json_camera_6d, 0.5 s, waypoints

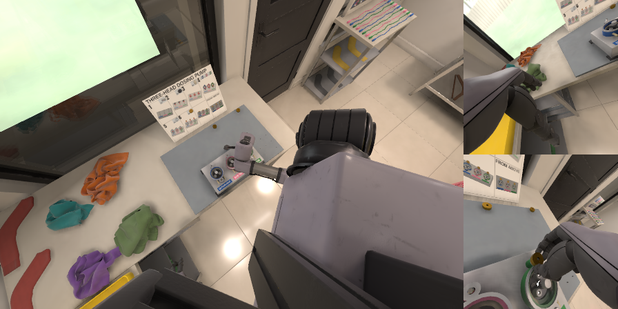R 62 -57 882, 0 31 95, 26 -92 30, 16, tips 10 31 124, 22 64 126, 5 59 124, -12 43 55, -28 40 51. L -164 459 596, 0 32 95, 78 60 -20, 96, tips 15 12 123, 26 -105 124, 5 -106 125, -16 -106 122, -40 -102 103. Base. Camera 1732, 0 -31 -95
{"right": {"position": [0.062, -0.057, 0.882], "rotation": [-0.966, -0.247, 0.081, 0.260, -0.917, 0.303], "gripper": 0.016, "thumb": [0.010, 0.031, 0.124], "index": [0.022, 0.064, 0.126], "middle": [0.005, 0.059, 0.124], "ring": [-0.012, 0.043, 0.055], "little": [-0.028, 0.040, 0.051]}, "left": {"position": [-0.164, 0.459, 0.596], "rotation": [0.632, -0.735, 0.246, 0.775, 0.599, -0.201], "gripper": 0.096, "thumb": [0.015, 0.012, 0.123], "index": [0.026, -0.105, 0.124], "middle": [0.005, -0.106, 0.125], "ring": [-0.016, -0.106, 0.122], "little": [-0.040, -0.102, 0.103]}, "base": [0.000, 0.000, 0.000]}

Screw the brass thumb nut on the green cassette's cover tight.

{"right": {"position": [0.059, -0.056, 0.881], "rotation": [-0.790, -0.582, 0.194, 0.614, -0.751, 0.244], "gripper": 0.001, "thumb": [0.025, 0.064, 0.110], "index": [0.020, 0.042, 0.118], "middle": [0.005, 0.054, 0.122], "ring": [-0.011, 0.041, 0.057], "little": [-0.027, 0.040, 0.050]}, "left": {"position": [-0.165, 0.459, 0.595], "rotation": [0.632, -0.735, 0.246, 0.775, 0.599, -0.201], "gripper": 0.096, "thumb": [0.015, 0.012, 0.123], "index": [0.026, -0.105, 0.124], "middle": [0.005, -0.106, 0.125], "ring": [-0.016, -0.106, 0.122], "little": [-0.040, -0.102, 0.103]}, "base": [0.000, 0.000, 0.000]}
